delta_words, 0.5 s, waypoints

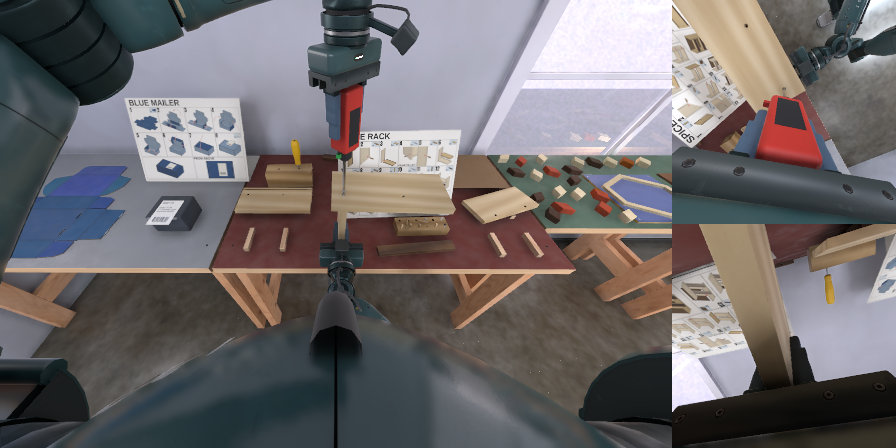R 13 494 422, 0 -1 100, -100 -3 0, 16. L 16 188 398, 1 100 0, -70 1 -71, 42. Base. Head 0 49. Camera 1404, 0 75 66, 100 0 0

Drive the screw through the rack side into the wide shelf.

R left 1 up 3 away 1 tipright 1 close 15 L down 13 cw 1 tipleft 1 close 10 B500500500 E500500
